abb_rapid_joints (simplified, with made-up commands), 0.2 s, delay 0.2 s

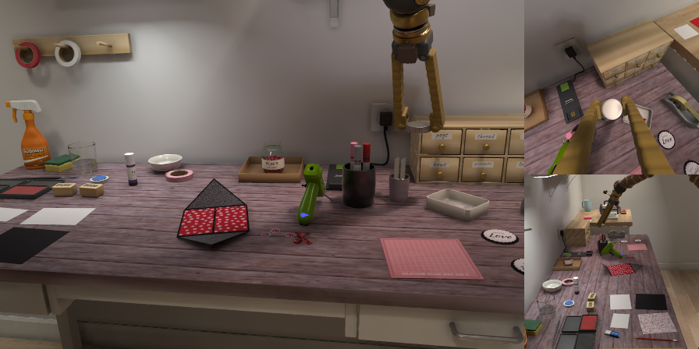R joints 2 44 68 21 41 -40, 1216 27 198, 46 22 -86, 43 -90 0, 52. Camera 347 -629 422, 53 79 -31, 82 -57 -5
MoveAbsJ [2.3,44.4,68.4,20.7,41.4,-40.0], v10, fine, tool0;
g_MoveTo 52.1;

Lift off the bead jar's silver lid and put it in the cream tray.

MoveAbsJ [6.3,48.8,66.4,25.3,41.1,-49.2], v300, fine, tool0;
g_MoveTo 40.0;
